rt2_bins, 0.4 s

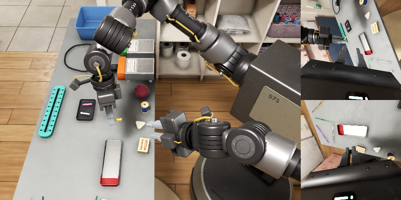R 521 -383 961, 18 32 -93, -48 -79 -37, 7. L 478 -238 1022, 12 -78 -61, 13 62 -77, 26. Camera 762 38 1675, -43 -44 -79, -72 70 0

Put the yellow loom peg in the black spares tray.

0 122 44 101 67 105 93 255 127 135 133 128 128 128 195
